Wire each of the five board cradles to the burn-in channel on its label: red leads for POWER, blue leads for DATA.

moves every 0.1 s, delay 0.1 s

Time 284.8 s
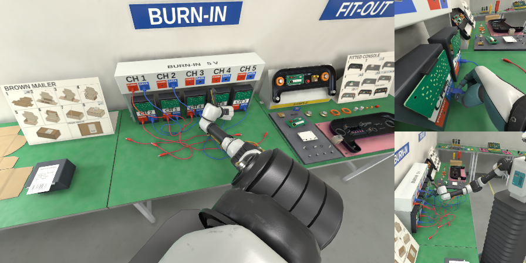C549 R546663429495574567600500508001t513536624i516560625m507545562r490543556l478542551e548618319 E451549

R494498510501500500500t508524490
R494498511
R494498511t505525489
hold
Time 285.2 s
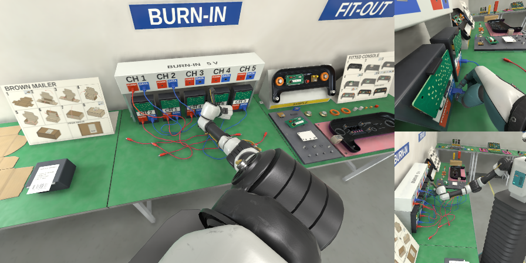C549 R545663431495574567600500507000t512537623i515560625m507545562r490543556l478542551e545618321 E451549

hold
hold
R496499505t503512496i502486495
R497499503t500499500i500499500
R498499501t500497500i500501500
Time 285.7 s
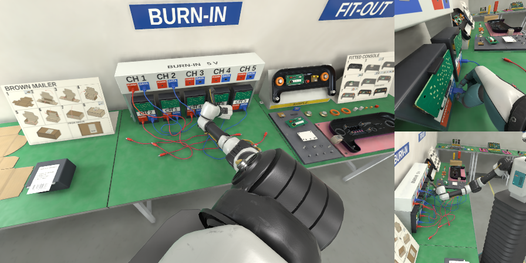C549 R545663431495574567600500507001t511538623i515563626m507545562r490543556l478542551e545618321 E451549

R499499498t501495500i500503499
R499496493t501496500i500502499
R499491486
R496484477500499500500
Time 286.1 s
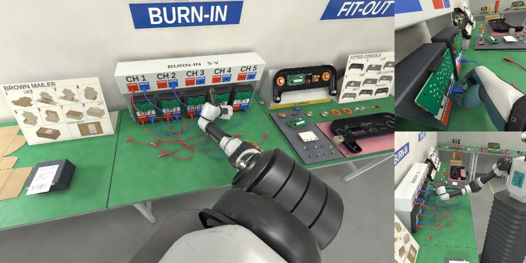C549 R545662427495574567600500508008t512533623i515567625m507545562r490543556l478542551e549618318 E451549

R491479469500497500500i500499500
R481478463500489500500t500498500m500500501r500499501l500500501
R473480460500482499500t501497501i500499500m500499505r500498503l501498503
R466484459500477499500t502497501m500498507r500499503l501498505
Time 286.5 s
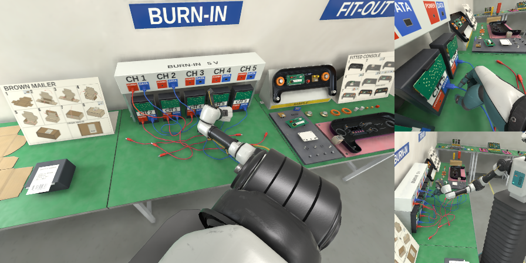C549 R538655415486574566598499521009t512531623i515566625m507544564r490542558l478541552e564618311 E451549

R462487461499475499500t502497501m500499504r500499506l500499504
R460490464499475500500t502498501m500500502
R460491465499474500500m500500502r500500503l500500502
R461492466500474500500r500500502
